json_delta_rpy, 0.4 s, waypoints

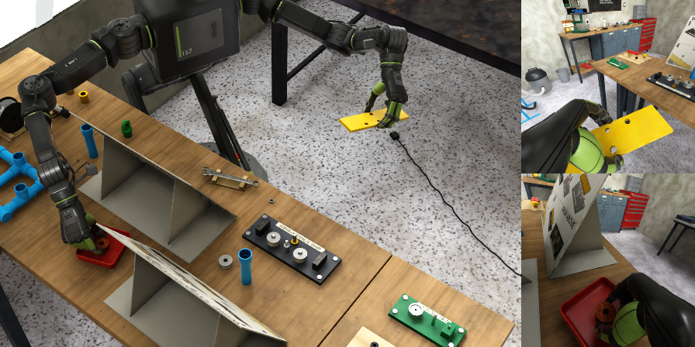R 574 -534 19, 19 39 -90, 91 -42 1, 18, tips 16 23 124, 15 68 125, 6 45 63, -10 43 56, -22 42 51. L 635 273 132, 0 -54 -84, -100 0 0, 51, tips 15 -15 124, 24 -80 126, 6 -81 126, -10 -43 56, -22 -41 51. Base. Camera 1774 -721 1497, -60 33 -73, 50 87 -2

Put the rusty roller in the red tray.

{"right": {"position": {"x": -0.2, "y": 0.0, "z": 0.3}, "grip": 0.23, "thumb": {"thumb_x": -0.1, "thumb_y": -3.4, "thumb_z": 0.2}, "index": {"index_x": -0.1, "index_y": 3.4, "index_z": 0.0}, "middle": {"middle_x": 0.0, "middle_y": 0.0, "middle_z": -0.1}, "ring": {"ring_x": -0.1, "ring_y": -0.2, "ring_z": 0.0}, "little": {"little_x": 0.4, "little_y": 0.0, "little_z": 0.1}}, "left": {"position": {"x": 0.0, "y": 0.3, "z": 0.5}, "rotation": {"roll": -0.1, "pitch": 0.0, "yaw": 0.0}, "grip": 0.38, "thumb": {"thumb_x": 3.2, "thumb_y": -32.1, "thumb_z": -8.1}, "index": {"index_x": -0.9, "index_y": 16.5, "index_z": -3.0}, "middle": {"middle_x": 0.2, "middle_y": 16.1, "middle_z": -3.6}, "ring": {"ring_x": -0.1, "ring_y": -0.3, "ring_z": -0.4}, "little": {"little_x": 0.6, "little_y": 0.5, "little_z": 1.0}}, "base": {"forward": 0.0, "left": -0.1, "turn_left": 0.0}}
